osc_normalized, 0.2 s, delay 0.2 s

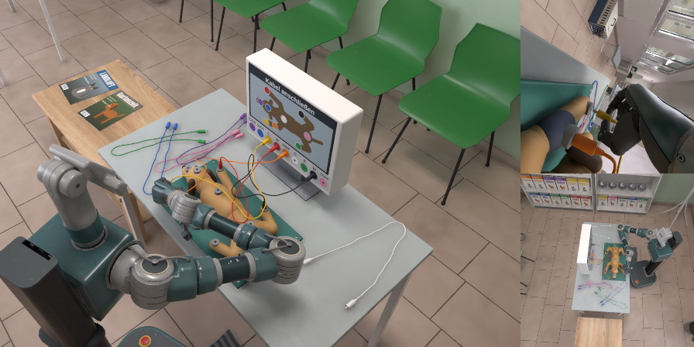R 428 103 80, 82 36 -44, -44 89 -10, 3, tips 19 34 107, 18 57 108, 7 45 63, -10 43 56, -22 42 51. Base. Camera -258 -639 1209, 58 34 -74, 51 -86 0

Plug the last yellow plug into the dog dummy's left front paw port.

[-0.007, -0.009, -0.032, 0.000, 0.000, 0.000, 1.00, 0.000, 0.000, 0.000, 0.000, 0.000, 0.000, 0.000, 0.000, 0.000, 0.000, 0.000, 0.000, 0.000, 0.000, 0.000, 0.000, 0.000, 0.000]
